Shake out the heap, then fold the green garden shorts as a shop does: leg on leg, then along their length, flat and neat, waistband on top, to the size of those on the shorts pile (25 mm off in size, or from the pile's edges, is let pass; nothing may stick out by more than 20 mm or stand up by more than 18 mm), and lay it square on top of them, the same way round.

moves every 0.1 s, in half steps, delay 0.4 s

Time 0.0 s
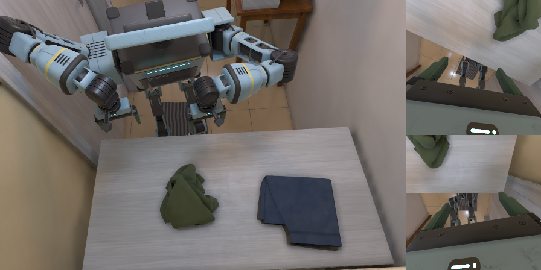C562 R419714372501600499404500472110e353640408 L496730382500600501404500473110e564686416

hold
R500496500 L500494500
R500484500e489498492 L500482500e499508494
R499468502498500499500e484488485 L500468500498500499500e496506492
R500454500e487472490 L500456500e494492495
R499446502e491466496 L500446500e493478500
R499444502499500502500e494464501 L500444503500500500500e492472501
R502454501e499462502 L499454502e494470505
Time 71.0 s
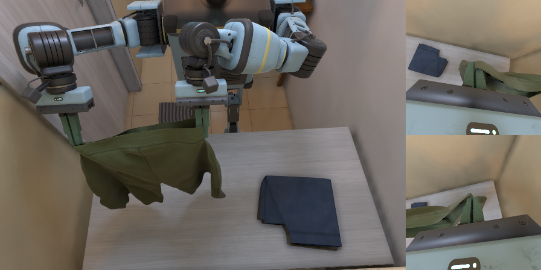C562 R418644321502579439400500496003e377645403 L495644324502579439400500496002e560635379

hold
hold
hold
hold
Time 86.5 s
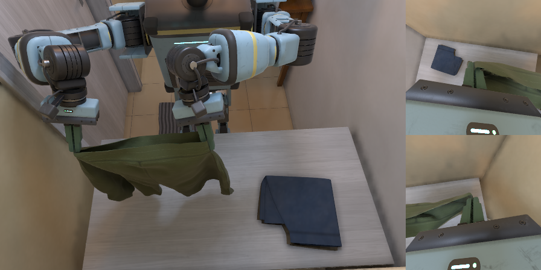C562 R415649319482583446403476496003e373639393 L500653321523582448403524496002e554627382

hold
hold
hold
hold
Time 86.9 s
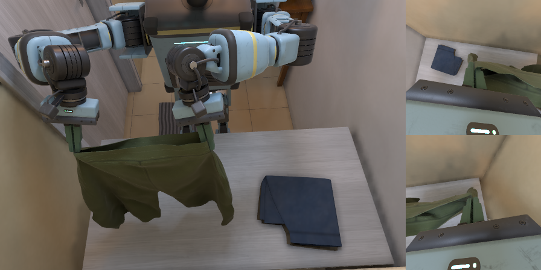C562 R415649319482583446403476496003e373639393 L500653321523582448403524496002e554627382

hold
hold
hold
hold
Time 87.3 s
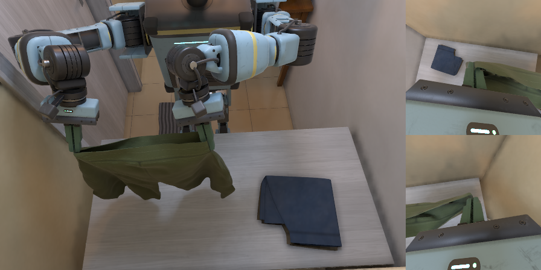C562 R415649319482583446403476496003e373639393 L500653321523582448403524496002e554627382

hold
hold
hold
hold
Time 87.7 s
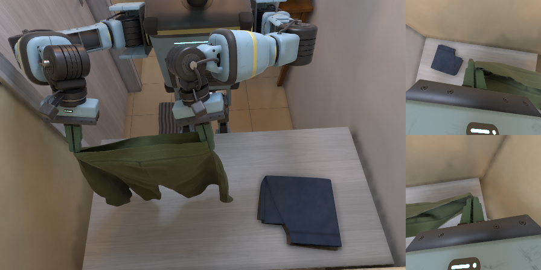C562 R415649319482583446403476496003e373639393 L500653321523582448403524496002e554627382

hold
hold
hold
hold
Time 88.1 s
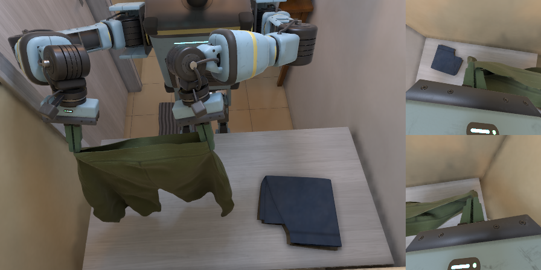C562 R415649319482583446403476496003e373639393 L500653321523582448403524496002e554627382

hold
hold
hold
hold
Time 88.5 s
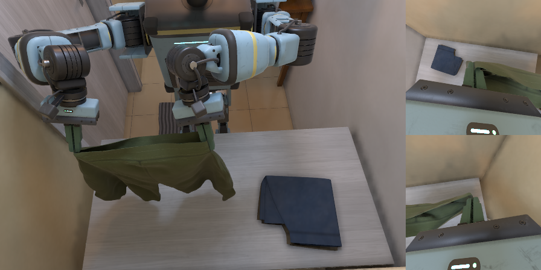C562 R415649319482583446403476496003e373639393 L500653321523582448403524496002e554627382

hold
hold
hold
hold
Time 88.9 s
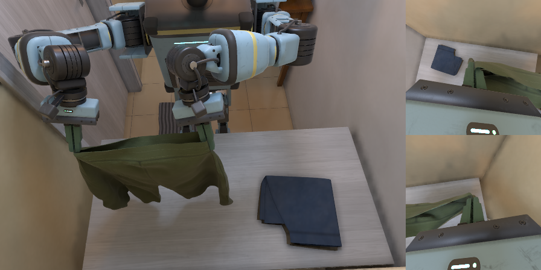C562 R415649319482583446403476496003e373639393 L500653321523582448403524496002e554627382

hold
hold
hold
hold
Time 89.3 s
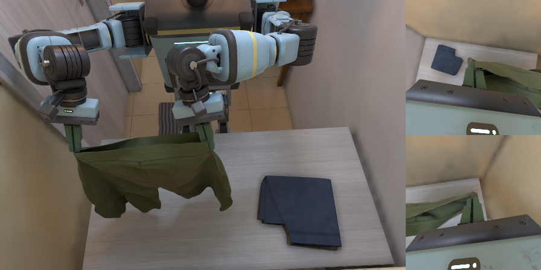C562 R415649319482583446403476496003e373639393 L500653321523582448403524496002e554627382

hold
hold
hold
hold
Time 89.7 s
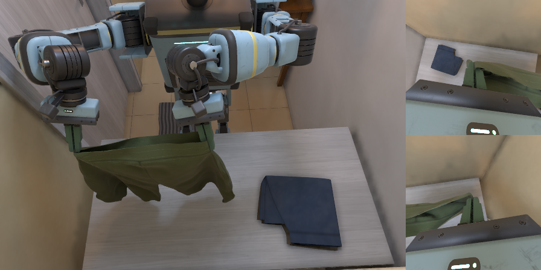C562 R415649319482583446403476496003e373639393 L500653321523582448403524496002e554627382

hold
hold
hold
hold
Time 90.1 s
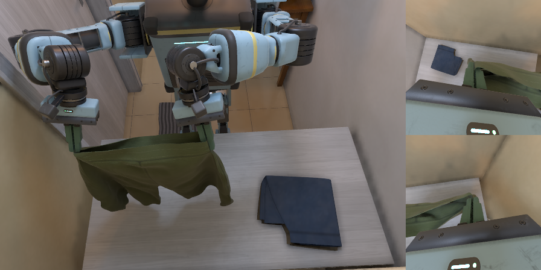C562 R415649319482583446403476496003e373639393 L500653321523582448403524496002e554627382

hold
hold
hold
hold
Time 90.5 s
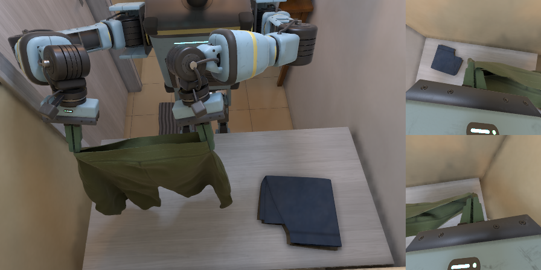C562 R415649319482583446403476496003e373639393 L500653321523582448403524496002e554627382

hold
hold
hold
hold
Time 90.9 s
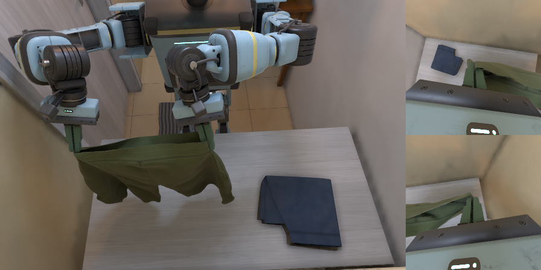C562 R415649319482583446403476496003e373639393 L500653321523582448403524496002e554627382

hold
hold
hold
hold
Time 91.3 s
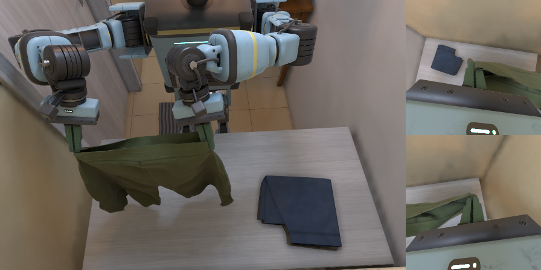C562 R415649319482583446403476496003e373639393 L500653321523582448403524496002e554627382

hold
hold
hold
hold
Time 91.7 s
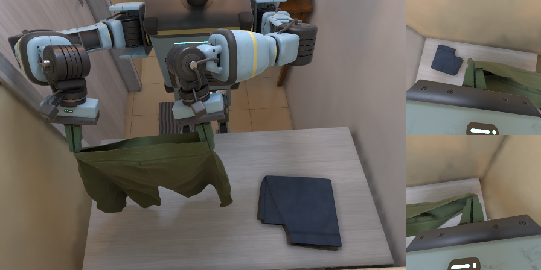C562 R415649319482583446403476496003e373639393 L500653321523582448403524496002e554627382

hold
hold
hold
hold
